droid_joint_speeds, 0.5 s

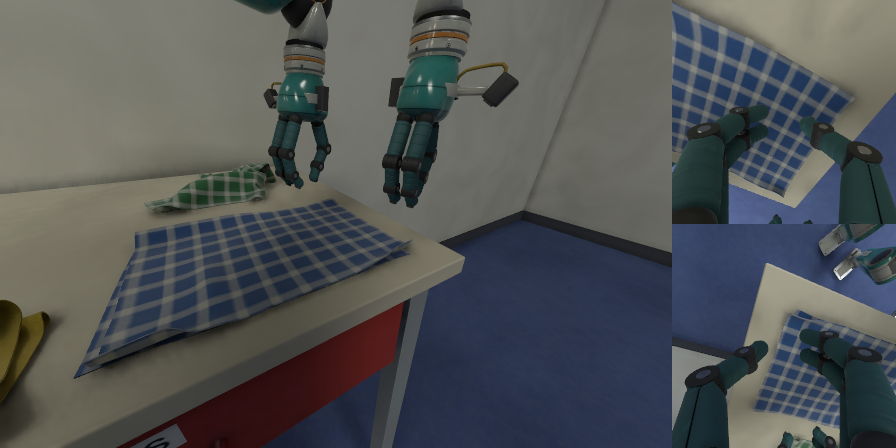R joints 118 56 -93 102 -77 73 104, 490 -102 883, -3 4 -100, -80 60 5, 32, tips 0 -25 145, 12 24 146, -12 24 146. L joints 117 37 -90 70 -79 83 20, 580 56 882, -2 6 -100, 80 -60 -5, 32, tips 0 25 145, 12 -24 147, -12 -24 146. Torso joints 414. Base. Head 0 26. Camera 192 0 976, 90 0 -44, 0 -100 0

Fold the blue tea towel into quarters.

[-0.04, -0.04, -0.03, 0.00, 0.00, -0.11, 0.62, 0.74, 0.000, 0.000, 0.000, 0.000, 0.000, 0.000, 0.000, 0.000, 0.000, -0.02, -0.60, 0.00, -1.06, -0.04, 0.12, -1.06, 0.75, 0.000, 0.000, 0.000, 0.000, 0.000, 0.000, 0.000, 0.000, 0.000, 0.000, 0.000, 0.000, 0.000, 0.00, 0.00]
